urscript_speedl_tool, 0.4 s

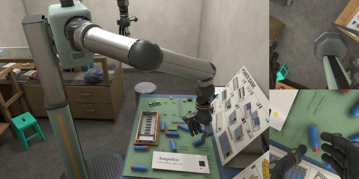R 246 672 723, 0 100 0, -45 0 89, 25, tips 0 -22 145, 23 20 146, 0 21 147, -23 20 147. L -90 433 1477, 0 100 0, 34 0 -94, 126, tips 0 76 145, 23 -74 147, 0 -74 147, -23 -74 147. Base. Camera 735, -3 50 87, 100 7 0

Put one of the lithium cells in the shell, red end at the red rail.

speedl(in_tool([0.003, 0.003, 0.078, -0.02, 0.04, -0.07]), a=5) # right
rq_move(203) # right
set_thumb([0.000, 0.000, 0.000]) # right
set_index([0.000, 0.000, 0.000]) # right
set_middle([0.000, 0.000, 0.000]) # right
set_ring([0.000, 0.000, 0.000]) # right
speedl(in_tool([0.000, 0.000, 0.000, 0.00, 0.00, 0.00]), a=5) # left
rq_move(0) # left
set_thumb([0.000, 0.000, 0.000]) # left
set_index([0.000, 0.000, 0.000]) # left
set_middle([0.000, 0.000, 0.000]) # left
set_ring([0.000, 0.000, 0.000]) # left
set_base([0.000, 0.000, 0.000])
